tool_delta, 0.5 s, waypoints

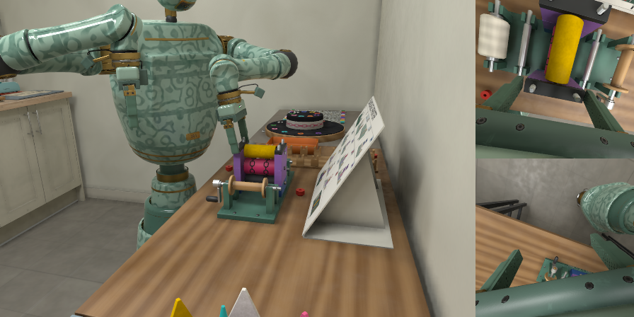R -259 164 867, 0 100 0, -31 0 95, 110. L 0 275 1009, 19 98 -6, -28 0 -96, 97. Base. Camera 424, -1 30 95, 100 3 0

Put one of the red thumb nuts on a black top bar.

R500500500 L513500457499499489500 B500500500
